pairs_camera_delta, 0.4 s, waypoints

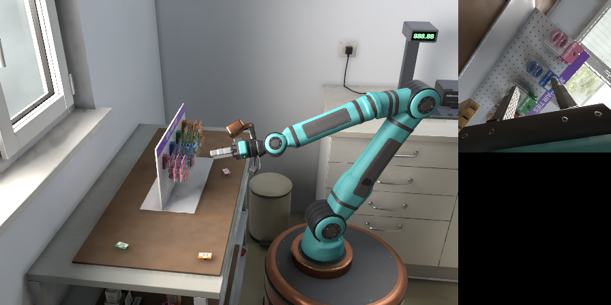R -53 9 1649, -99 16 6, -9 -17 -98, 60. Camera 1768, -1 -88 -48

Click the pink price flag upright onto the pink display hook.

position x=+11 y=+11 z=+32 rotation rx=-27.8 ry=+11.9 rz=-10.0
